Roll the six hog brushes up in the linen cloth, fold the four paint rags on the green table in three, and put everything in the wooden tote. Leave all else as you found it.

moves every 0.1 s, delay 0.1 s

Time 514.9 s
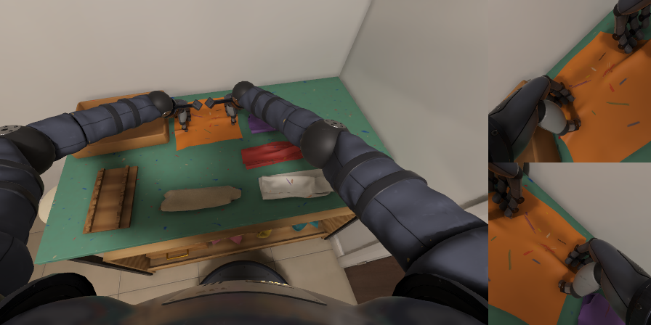C558 R485654398497600500470499595036t515521624i521570625m504573625r487570622l472573609e538583311 L443654390503600501503501400037t515481625i521430626m504427626r488429622l472427609e399578302 E500558

R501502497t502528491i499487496m500492498r500497500l500496500 L500502498t500498500m500501500r500502500l500502500
R501501497t503530489i499484495m500490497 L500502498t501488497i500508498m500504499r500507500l500507500
R501501497t502520492i500488497m500490498r500496500l500496500 L500502497t502478494i500513497m500507498r500507500l500507500
R502500498t501506498i500494499m500494499r500495500l500495500 L499502497
R501500498t500500501i500496500m500498500 L499501497t501491498i500505499r500504500l500504500
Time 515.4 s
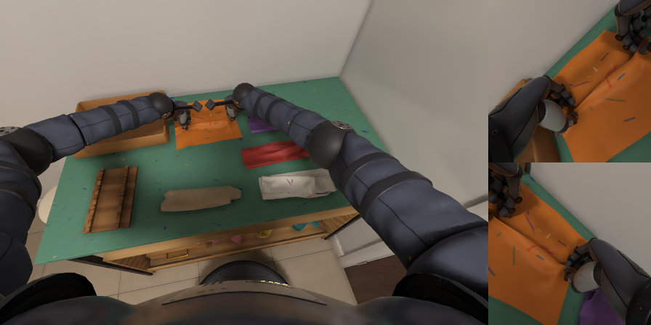C558 R486655396497600499470500595001t517546618i520559622m504564623r487566622l472568609e541584311 L443654388503600500503500400017t515468623i521439624m504432625r488436622l472434609e398578301 E500558

Rt499496503i500497501m500499501r500495500l500496500 Lt500503501i500500501m500503500r500503500l500503500
Rt499494503i500499500l500497500 Lt499507502i500499501r500504500l500504500
Rt499493503i500500501m500499501r500497500l500497500 Lt499507502i500499501
Rt499494503m500499501r500497500l500497500 Lt499506502i500498501m500501501
Rt500494502i500502501m500500501 Lt500505502
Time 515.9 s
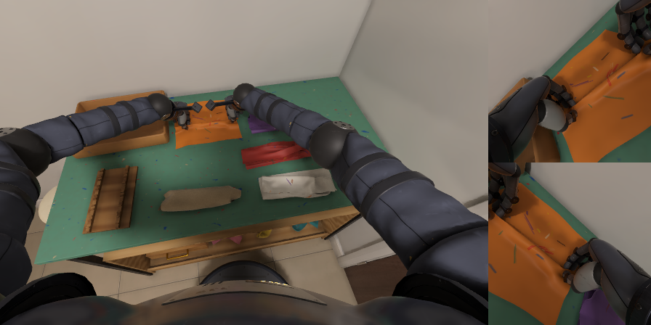C558 R486655395497600499470500595006t516539622i521558624m504563624r487559622l472561609e542585311 L442655387503600500503500400009t515464622i521443624m504437624r488442622l472441609e398578301 E500558

Lr500501500l500501500
Rm500499501r500498500l501499500 Lm500501500r500502500
Ll500502500
Rt500503500i500498500m500498500 Lt500496499i500502500m500502500
Rt501513496i500493498m500496499 L500501499501500500500t501486496i500508498m500505499
R500501499501500500500t502524490i500487495m500493497 Lt503475490i499513495m501508497
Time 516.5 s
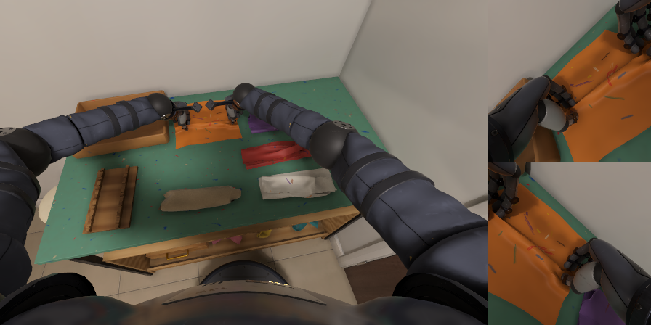C558 R486654396497600500470500595010t516536623i521559625m504562625r487556622l473559609e542584312 L442654388503600501503501400011t515467623i521442625m504438625r488445622l472443609e398578301 E500558

Rt503525488i500486495m500491497l500499500 Lt503473488i499515494m501509497r500501500l501501500
Rr500499500l500498500 Lm501507497r500502500
Ri499487495 Lm500504499l500502500
R500500500t502520490i498486494m500495498r500498500l500498500 Lt503478490i499515494m500504499r500502500l500502500
Rt502521490i498485494m501494498l500498500 Li499516494m500505499r500502500l500502500
Rr500498500 Lt503478489l500502500
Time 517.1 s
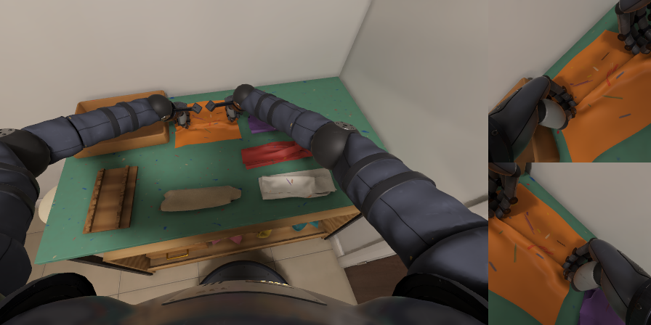C558 R486655395497600500470499595000t516544621i521557624m504556623r487555622l473557609e543585312 L443655387503600501503501400000t516457621i521445624m504446623r488447622l472445609e398578301 E500558

Ri499484494 Lt503477489i498517493m500506498r500502500l500502500
Rt503521490i498483494m500494498r500498500l500499500 Li497517493r500502500l500502500
Rt503522489i498483493l500499500 Lt503476489i497518493m500506498l500502500
Ri498483493m500493497l500498500 Lt504476488r500502500
Rt503523488i499482492r500499500 Li501519492
Lt506475487i503520491m501507497r500502500l500502500
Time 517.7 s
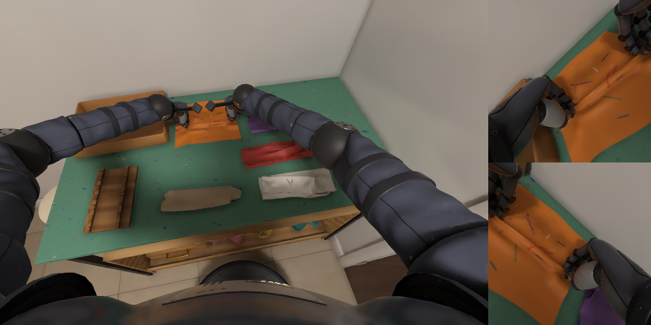C558 R486654395497600501470499595000t516545621i521557625m504555624r487552622l473554609e543585312 L443654387503600502503502400000t513457622i516445626m504447624r488450622l472448609e397578301 E500558

hold
R500499500 L501500500i498519491
R500498500 L501498500t502476488i494518492m500507497
R500496501 L500496500
R500495500 L500495500
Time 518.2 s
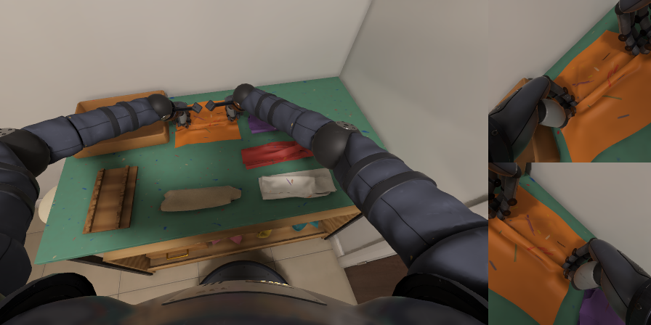C558 R486654395497600500470499595000t516545621i522556625m504555624r487551622l473553609e544585312 L443654387503600501503501400000t516456622i523446626m505447624r488452622l472450609e397578301 E500558

R501494499m500493497 L500494499t502476488r500501500
R501493499 L500493499i492515494m500508497
R501492499e507494503 L500491498l500501500
R501491498r500499500 L499490497i491515493m500508496
R502490496l500499500 L500490497t503475487i491515493m501508496
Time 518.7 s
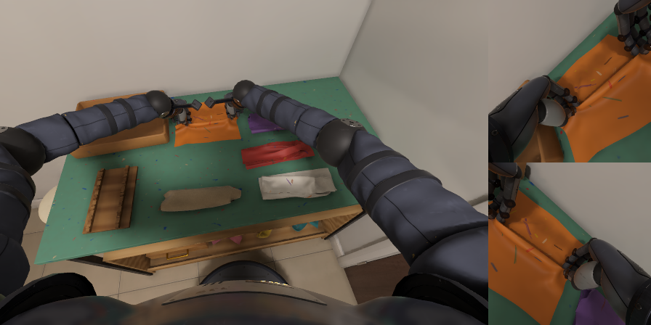C558 R486651395497600501470499595000t516545621i522556625m504555624r487551622l473553609e546583313 L443651387503600501503501400000t517455622i528450625m504447625r488453622l472450609e396576300 E500558

R502490496i497482493 L500491497
R502494498 L500494497m501508496
L500498499
Rt504523488i500481492
Rm501493497 Li491516493
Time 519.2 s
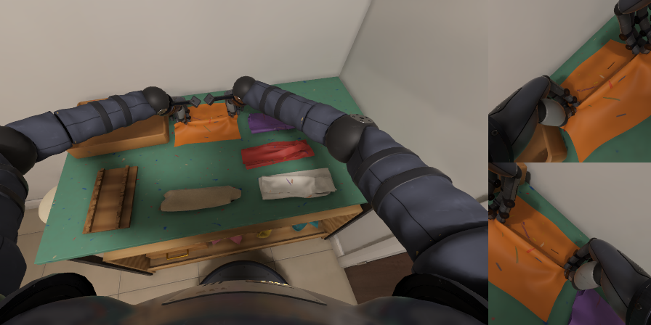C558 R486647394497600501470498595000t514545621i519557626m504554624r487551622l473552609e550582314 L443647386503600502503501400000t517455622i528449625m505448625r488453622l472451609e394575300 E500558

hold
hold
Rt506524488 Lt503476487i494519491
hold
R502498500 L498498500e498495500
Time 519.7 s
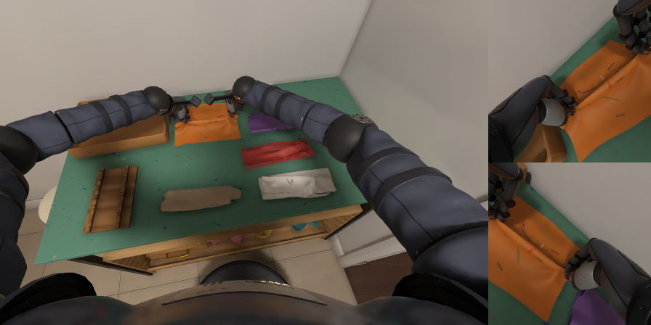C558 R486647393496600500470498595000t513545621i516557626m504554624r487551622l473552609e550582313 L444647386503600501503501400000t515454622i523447626m504448625r488453622l472451609e395575300 E500558

R502494500r500499500 L497494499
R503490500i503480492l500499500 L498490498501500501500
R503488499 L498487498
R503486498501500500500 L498486497
R503485497 L499486496501500500500
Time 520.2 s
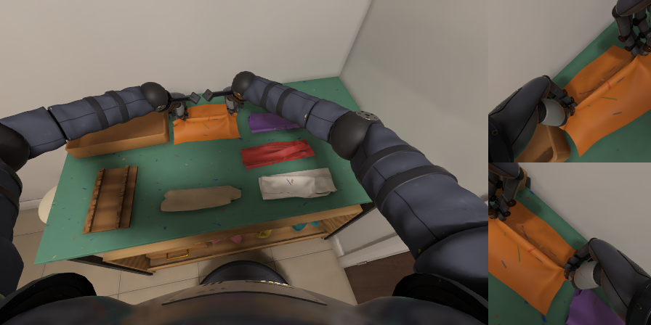C558 R486642393496600501470498595000t514545622i518557626m504554625r487550622l472552609e552581314 L444642385503600503503502400000t514454622i521447626m504448625r488453622l472451609e393572300 E500558

R503485495501501500500 L499486495
R503486494 L499486494
R503487493501500499500 L500487492
R503488491 L500488490501500501500
R504490489501500500500 L500489489
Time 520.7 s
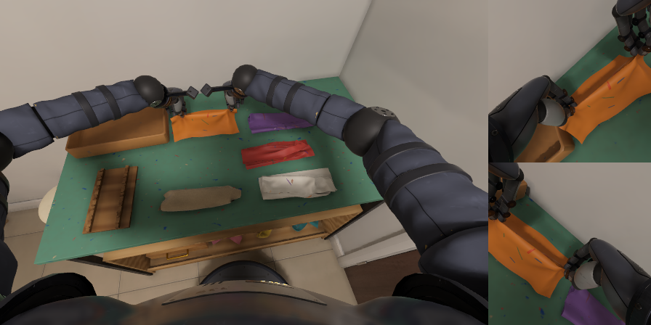C558 R486634389496600503470496595000t514545622i518557626m504555625r487550622l472551609e558579315 L444634382503600504503504400000t514454622i521446626m504448625r488453622l472451609e390569298 E500558

R504491488e515496500 L501491487
R504494487 L501493486
R504496486 L501496486501500500500
R505498485500500500500 L501498485e493496494
R504498486501500500500 L501498484
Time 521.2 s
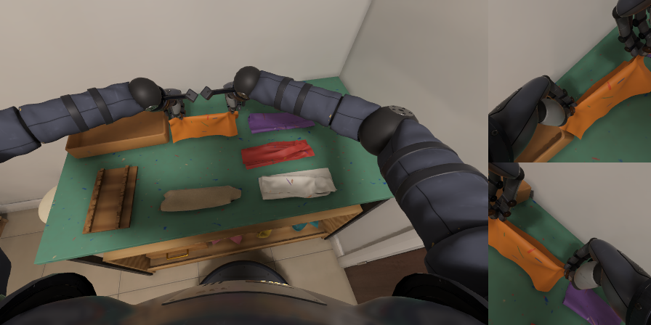C558 R487630382496600504470495595000t514545622i518557626m504555625r487550622l472551609e565578314 L445630375503600506503506400000t514454622i521446626m504448625r488453622l472451609e386568294 E500558

R505498486 L501498484500500501500
R504499485 L501499484
R504499485 L501500485
R504500486 L500500486500500500500
R504500488 L500500487
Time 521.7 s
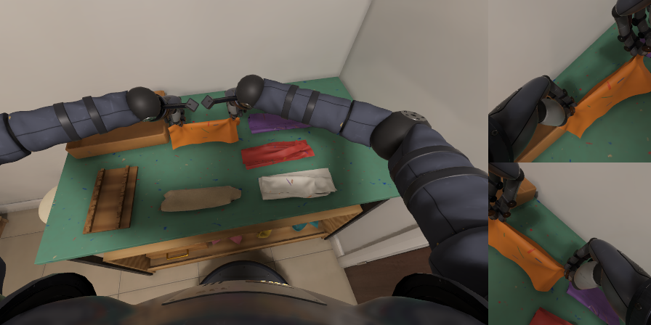C558 R489630374495600505470494595000t514545622i518557626m504555625r487550622l472551609e571579313 L447630366502600506502506400000t514454622i521446626m504448625r488453622l472451609e382567291 E500558

R504500489 L501500488
R503500491 L500501490
R503500493 L499501493
L499500496
R502501499 L499500498
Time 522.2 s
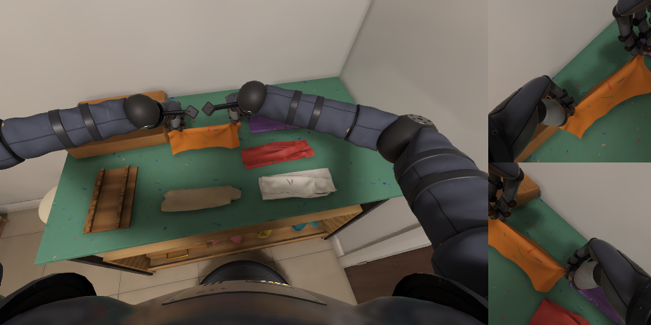C558 R490629369495600505470494595000t514545622i518557626m504555625r487550622l472551609e575580312 L448630361503600506502506400000t514454622i521446626m504448625r488453622l472451609e380568289 E500558

hold
hold
R502500501501500500500
hold
hold
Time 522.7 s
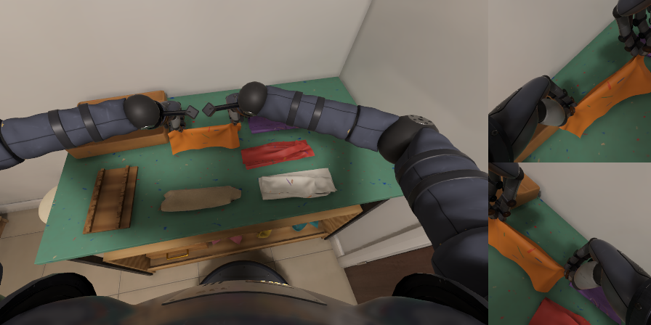C558 R490630369495600505470493595000t514545622i518557626m504555625r487550622l472551609e575580312 L448629361503600506502506400000t514454622i521446626m504448625r488453622l472451609e380568289 E500558

hold
hold
hold
hold
hold
hold
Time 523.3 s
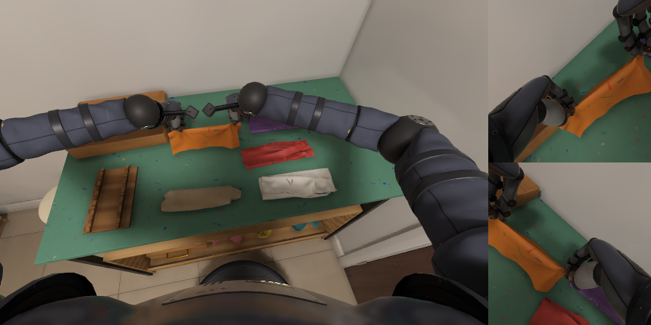C558 R490630369495600505470493595000t514545622i518557626m504555625r487550622l472551609e575580311 L448629361503600506502506400000t514454622i521446626m504448625r488453622l472451609e380568289 E500558

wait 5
R501504501 L498504500
R500507501 L498508501
R500510502499500499500 L499510502
R500511504e496500501 L499511503
R500512505499501499500 L499512504499500500500
R500511505499501500500 L499512505
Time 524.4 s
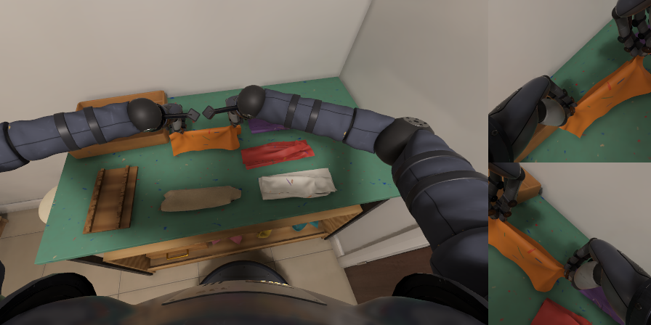C558 R490633370496600505470494595000t514545622i518557626m504555625r487550622l472551609e574581311 L448633362503600506502506400000t514454622i521446626m504448625r488453622l472451609e381570289 E500558

R500511506498500500500 L498512506498500500500
R500510508 L498511508
R499509510499500499500 L498510509498500500500
R499509510498500499500 L498509509e505499506
R499509510 L497509509499500500500
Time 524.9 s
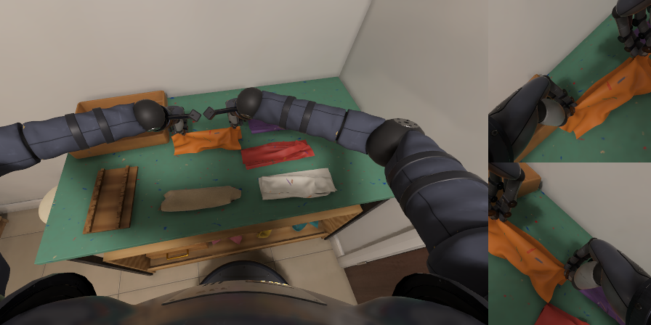C558 R489639373496600502470497595000t514545622i518557626m504555625r487550622l472551609e570583312 L447639366503600503502503400000t514454622i521446626m504447625r488453622l472451609e384572291 E500558

R500509510499500500500 L497509509
R500509509 L498509509498500500500
R499509509499500500500 L498509509
R500509510498500499500 L498509509499500500500
R499509510 L498510509499500500500
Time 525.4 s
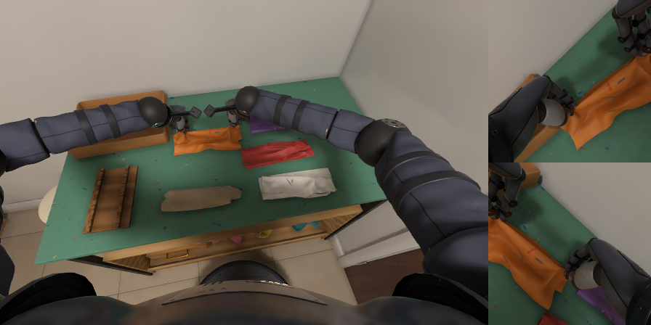C558 R488643378497600499470500595000t514545622i518557626m504555625r487550622l472551609e565584312 L446643370503600500502500400000t514454622i521446626m504447625r488453622l472451609e387572294 E500558

R499509509499501500500 L497510509498500500500
R500509509499501500500 L497510508
R500509509498500500500 L498509508499500500500
R500509508 L498509508498500500500
R500508507499500499500 L498508507
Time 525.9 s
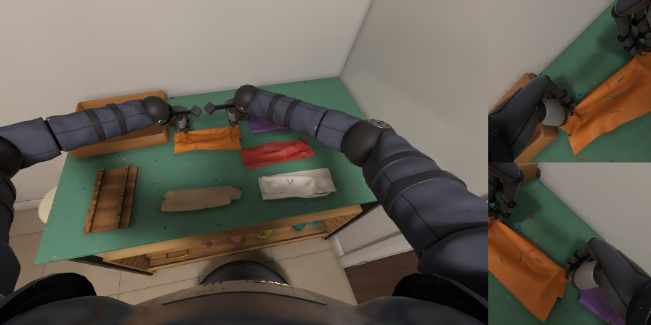C558 R487648383497600496470503595000t514545622i518557626m504555625r487550622l472551609e559584312 L446648375504600498502498400000t514454622i521446626m504447625r488453622l472451609e390574297 E500558

R500507506499500499500 L499507505499500500500
R500506505 L498505504
R500505503499500500500 L498504504499500500500
hold
R502501501
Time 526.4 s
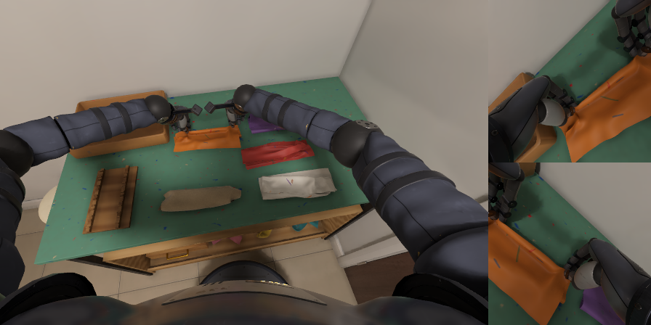C558 R487652386497600493470505595000t514545622i518557626m504555625r487550622l472551609e554585312 L445652378505600495502495400000t514454622i521446626m504447625r488453622l472451609e393575298 E500558

hold
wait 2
R501500501t504521490i502483493m500495497r500502500l499502500 Lt504480490i498518492m500506497r500498500l500498500
Rt502503498i502497498m500506500r500508500l498508501 L499500501t503498498i499502498m500494500r499489501l498490502
R501499501t501479503i502514500m500515501r499527502l498523501 L499499501t501522503i499484501m500482501r498470502l497475502
R500498501t500468503i500519500m500520501r500528500l500526500 L500498501t500532503i499475500m501479501r499469501l500471500
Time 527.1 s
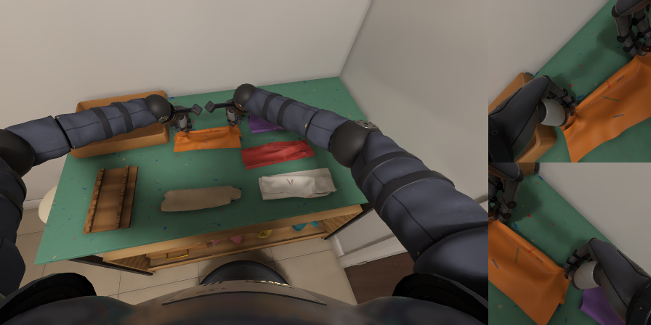C558 R487652386497600493470506595000t515545622i521557626m504556625r487552622l472554610e553585312 L445652379504600495502494400000t515454622i524446626m504446625r487450622l472448610e393575299 E500558

R499497501t500467502i500520500m500517500 L500497501t501534502i498477499m500483500r501481499
R499496501t500482500i500514499m500513499r501510498l501511499 L500496501t500519500i499485498m500487499r502493498
R500495501t500494500m500507500l501506499 L500494501t500506500r501497498l502495499
R500494500i500503500 L501494500i500498500
Rt500501500 L501496500
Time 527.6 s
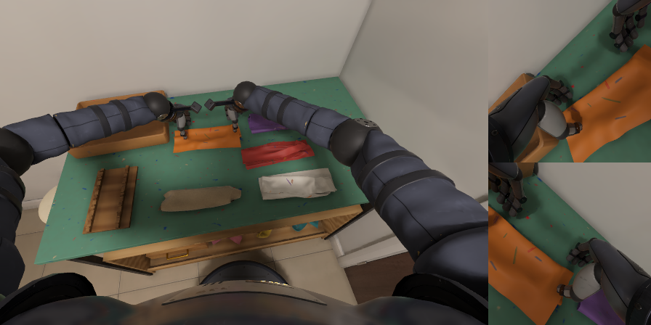C558 R487650387497600493470506595051t515513624i521579625m504578625r487580622l471580610e553584313 L444650379504600495502494400051t515487624i521421625m504422625r487422622l471420610e393575299 E500558

hold
hold
hold
R500496495499500500500 L500497496499499500500
R501493490e510495503 L500494491
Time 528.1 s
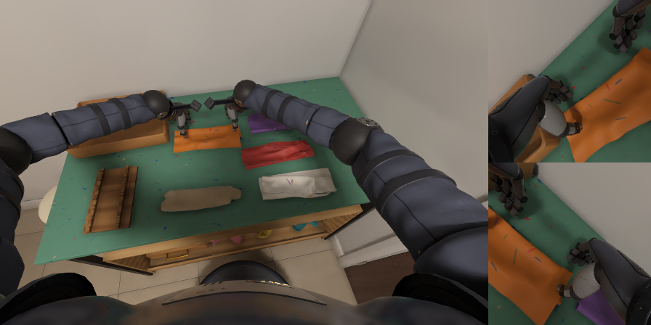C558 R487649387497600493470506595052t515513624i521580625m504581626r488581622l472583609e554584313 L445649379504600495502495400052t515487625i521420626m504420625r487419621l473418609e393574299 E500558

R501491486498501500500 L500491487498500499500
R501491483497501501500 L500491485497500498500
R501493481496501501500 L500492484497499498500
R501495480496501500500 L500494483497499498500e491492495
R500497479496501501500 L501497482496499498500e491493494
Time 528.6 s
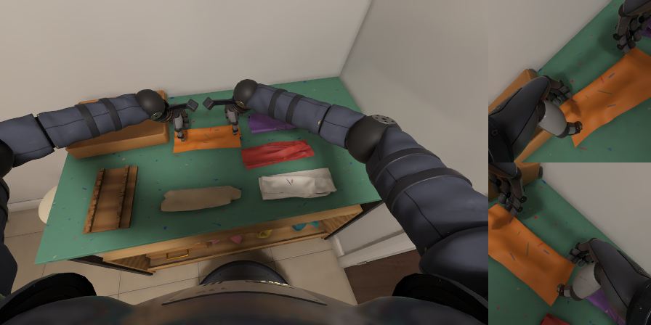C558 R487645378496599488471510595052t515513624i521580625m504581626r488581622l472583609e561582313 L445645371507599490504490401052t515487625i521420626m504420625r487419621l473418609e388572296 E500558

R501500479495501501500 L500500481496499498500
R501502479495501501500 L500502481496499498500
R501503480495501501500 L500503481496499497500
R500504480495501501500 L501504481496499497500
R501505480496501501500 L500505483496499498500
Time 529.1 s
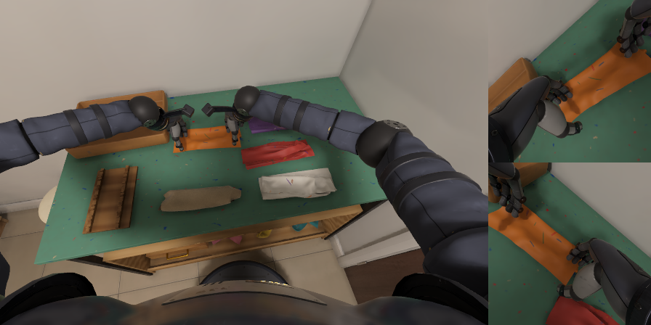C558 R488645366494598480473518595052t515513624i521580625m504581626r488581622l472583609e566584312 L445645360512598483505483402052t515487625i521420626m504420625r487419621l473418609e384571292 E500558

R501507483497501501500 L500507485497500499500
R501510487 L501510488498500499500
R501512492 L501511493
R501511497499500500500 L500511497
R500509499 L500510499
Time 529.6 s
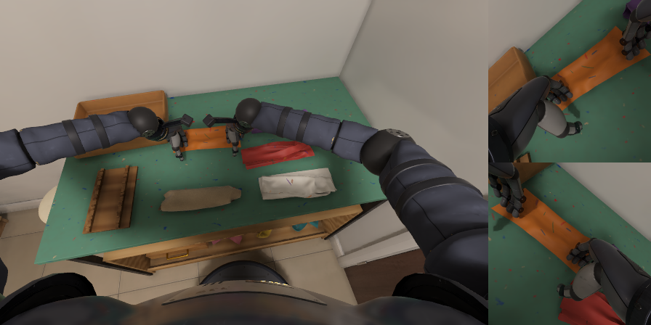C558 R488650359493597477474521594052t515513624i521580625m504581626r488581622l472583609e569588309 L445650354514597480505479402052t515487625i521420626m504420625r487419621l473418609e382572289 E500558

R500507500 L501508500
R500504500
hold
L500501499m500500501
hold
R500501499
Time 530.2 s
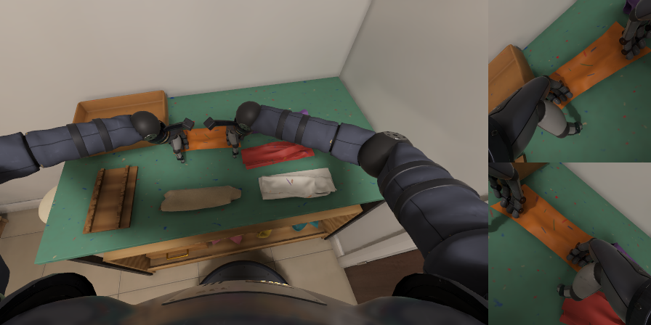C558 R488652359493597476474521594052t515513624i521580625m504580625r488581622l472583609e569589309 L446652354514597480505479402052t515487625i521420626m504420625r487419621l473418609e382574289 E500558

R499501497500500499500 L499501497499500501500
R497501496500500498500 L497501494499500502500
R495502493500500497500e495496503 L496502492499500502500
R494502491e495498502 L495502490499500502500
R493501489m500499500 L495502489
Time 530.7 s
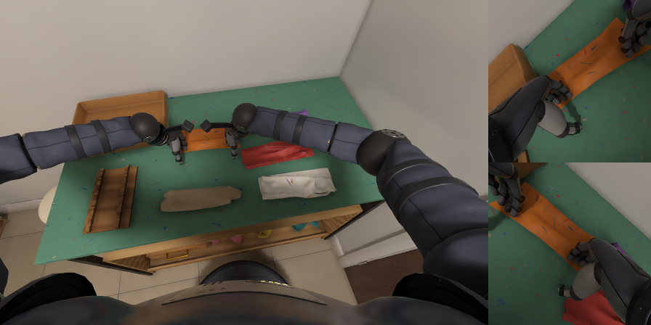C558 R487652357496597477475521595053t515513624i521580625m504581625r488581622l472583609e568588310 L444652352511597480505479402052t515487625i521420626m504419625r487419621l473418609e381574288 E500558

R494501488 L495502488
R495501489 L495502488
R496501489m500499500 L496502488
R498501489 L498502487
R499501489 L499502487m500503501
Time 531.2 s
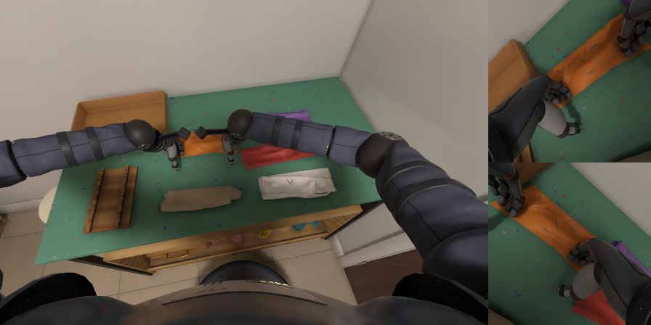C558 R485652352496597477475521595052t515514624i521580625m504581625r488581622l472583609e567589309 L442652346511597480506479402053t515487625i521420626m504418625r487419621l473418609e379573285 E500558

R500501489 L500502487e497497497
R500501489m500498501 L501502487m500504500
R501501490 L501503487
R502501490 L501503487
R502502489499500499500m501497500 L502502487
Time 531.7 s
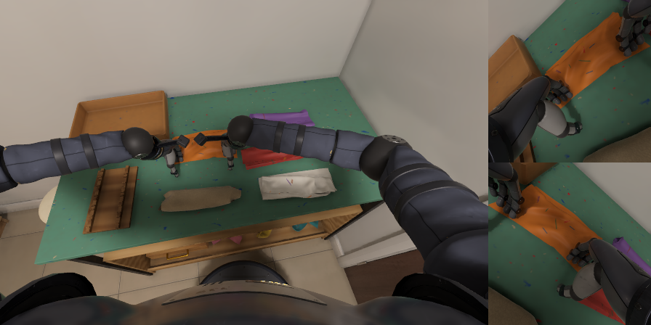C558 R485652346496597477475521595053t515514624i521580625m504582626r488581622l472583609e569591308 L443653340510597480506479402052t515487625i521420626m504419625r487419621l473418609e377572282 E500558

R502502488 L502502487m499503500
R502502488 L502502487
R501502489 L502502487
R501501490 L502502487
R502501490 L502502488
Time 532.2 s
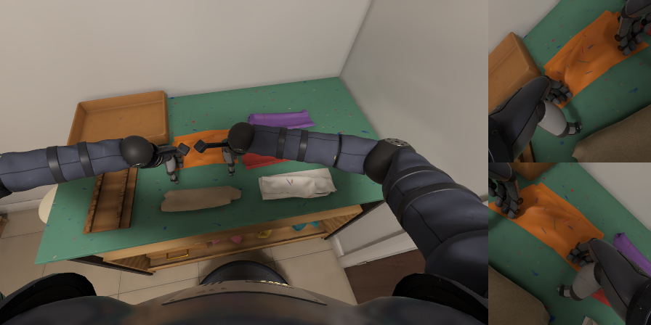C558 R486653341497597477475521595052t515514624i521580625m504581625r488581622l472583609e571592307 L444653334510597480506479402052t515487625i521420626m503420625r487419621l473418609e375573279 E500558

R502501491m500498500 L502502489
R502501493500500500500e503499500 L502502490m501502500
R501501494m499498500 L501502492
R501501495 L501502494
Rm499499500
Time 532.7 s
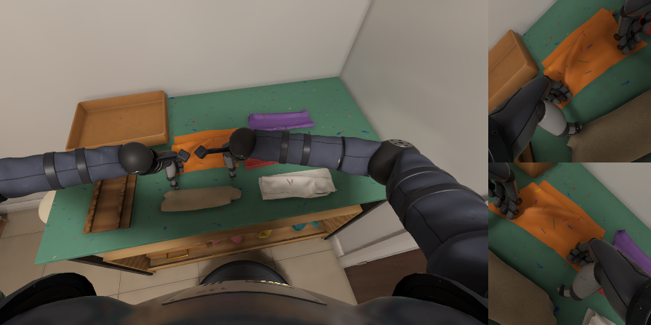C558 R486653337497597477475521595052t515514624i521580625m504580625r488581622l472583609e573592306 L445653330510597480506479402052t515487625i521420626m504420625r487419621l473418609e374573278 E500558

hold
R500501499
hold
R500500499 L500501498
R500496500 L500497499m500501500
R500492503m501500500 L500492502
R502491510502500500500 L500491510502499501500
R503494517504500499500 L500494516503499502500m500499500
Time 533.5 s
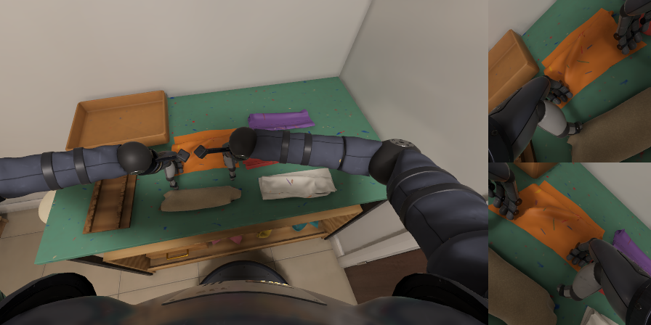C558 R487652337497597477475521594051t515514624i521580625m503579625r488581622l472583609e574591306 L445652329510597479506478403051t515487625i521420626m504421625r487419621l473418609e374572277 E500558

R504496520505500499500m500501500 L501496520504500503500
R503498520505500499500 L500497521505500503500e507499511
R503499520505500499500 L499498521505499502500m500499500
R501499519506499500500 L499499520506499502500
R499500519507499501500 L498501519507500502500
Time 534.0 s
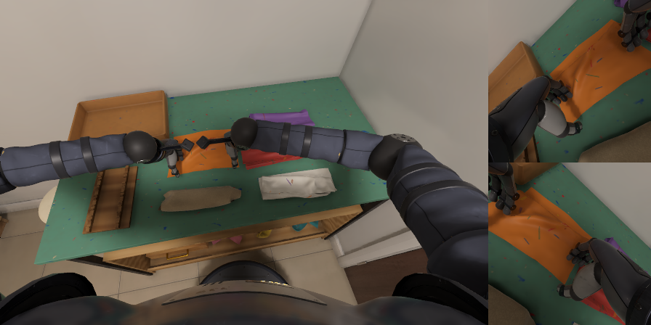C558 R488649348499599485475514596052t515514624i521580625m504580625r488581622l472583609e573589308 L444649340506599487508486401052t515487625i521420626m504420625r487419621l473418609e377572282 E500558

R498502519508500501500e496498502 L497503519507500502500
R497505516507500501500 L497504517507500501500
R497506514506500501500 L498506514506500501500
R498509509 L499509509504500500500
R499509506 L499510505
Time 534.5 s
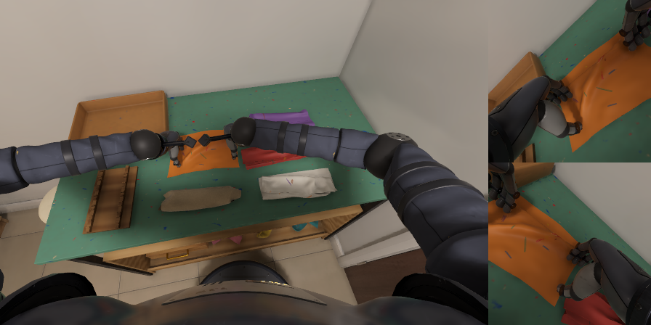C558 R487650357497600497474502597052t515514624i521580625m504580625r488581622l472583609e571589308 L443650349504600498508498400052t515487625i521420626m504420625r487419621l473418609e379575284 E500558

R500509503 L499509503
R500507501 L500506501
L500503500
hold
R500502500
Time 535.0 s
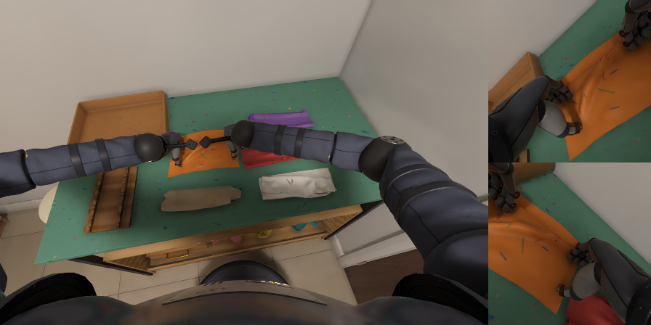C558 R487654360497600499474500597052t515514624i521580625m504580625r488581622l472583609e569591308 L442654352504600501508501400051t515487625i521420626m504420625r487419621l473418609e380577284 E500558

hold
R500502500500500500500
Rt500501500i500499500r500499500l500498500 Lt500499500i501501500m500499501r500501500
R501502499t500509500i500491500m500491500r500491500l500490500 L500503499t500491500i500509500m500508501r500509500l500508500
R501502498500500500500t500512500i500488500m500489500r500488500l500487500 L500502498t500488500i500512500m500511501r500512500l500511500
R501502497t500512500i500489500m500488500r500489500l501494500 L500503496t500489500i500511500m500511501r500511500l500511500
R501502496t500504500m500495500r500495500l501495500 L500503496t501487497i500507498m500504499
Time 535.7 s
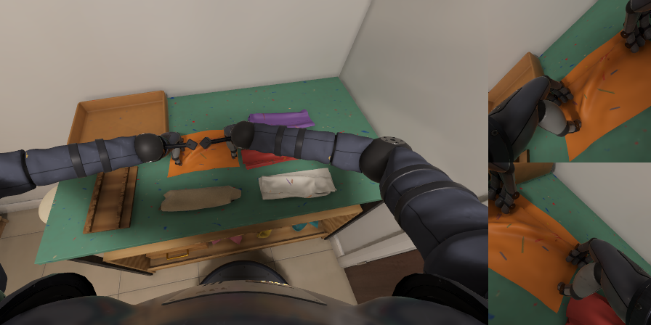C558 R487654360497600500474499597045t515517624i521576625m504578625r488577622l472577609e570591308 L443654352504600502508501400044t515483625i521424626m504423625r487424621l473422610e380577284 E500558

R501502498t500500499i500499500r500496500l500496500 L500502496t502475492i500513496m500508497r500505500l500506500
R501502498t501513497i500493498m500496499r500494500l500493500 L500502496t503471489i499515495m500510496r500505500l500505500
R501502497t502525493i500487496m500493498 L500501497500500500500t502480493i499511497m500508498
R501502497t503531490i500483495m500490497 L501500497t501494499i500505500m500504500r500504500l500504500
R501501497m500491498r500497500l500497500 L501500497t500504503i500502501r500503500l500504500
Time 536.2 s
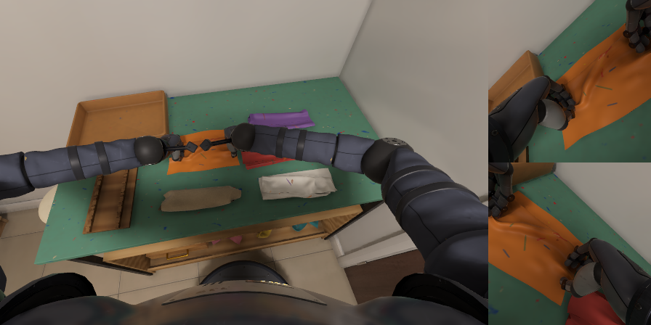C558 R487654358497600500474499597018t516532622i521562624m504568625r488564622l472566609e571592307 L443655350504600501508501400000t517452617i520442622m504437623r487436621l473434610e380577283 E500558

R501500497t501506498i500495499r500496500l500496500 L500500497t499507504i500501501m500500501r500504500l500504500
R501500498t500499502i499496500m500498501r500495500l500495500 Lt499508504m500501501r500504500l500504500
Rt500495503i499497500r500496500l500496500 Lt499507503i500499501m500500501r500504500l500503500
Rt500493503i499498500m500500501r500496500l500496500 Lt499506502l500503500
Rt500493503m500500501r500497500l500496500 Lt499513502i501491501m500495501r500492500l501493500
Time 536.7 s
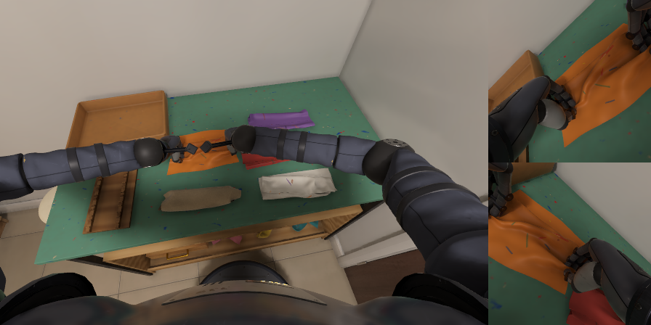C558 R488655357497600500474499597001t516543620i521557624m504560624r488559622l472561609e571592307 L443655349504600501508501400004t516460622i520442624m504438624r487441621l472440610e379578283 E500558

Rt500493502i500500501r500497500 Lt499513502i501491501m500493501
Ri501501501 Li500491501m500492502r500491500
Rt499496501 Li500494501m500493502l499495500
Rm500500501 Li500495500
Lt500505501i500493500m500492501r500496500l499495500
